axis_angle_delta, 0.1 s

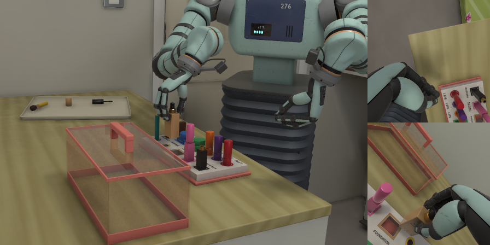R 573 -154 917, -1 -1 -100, 78 -63 0, 20, tips 12 22 105, 20 54 106, 5 54 106. L 621 116 957, -9 -88 -47, -4 -47 88, 0, tips 10 -34 103, 18 -38 104, 3 -42 105. Base. Camera 1553 234 1195, -91 -33 -27, -35 94 4

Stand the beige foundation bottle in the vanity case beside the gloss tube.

right position: 0.8 2.0 -2.1; rotation: 0.55 -0.40 -0.73 1.1; gripper: 0.5; thumb: 0.1 1.0 -0.2; index: -0.1 -0.5 -0.2; middle: 0.0 -0.5 -0.2
left position: 0.0 0.0 0.0; rotation: -0.35 0.94 -0.04 0.1; thumb: 0.1 -0.2 -0.1; index: 0.1 -0.2 0.0; middle: 0.0 0.1 -0.1
base: 0.0 0.0 0.0
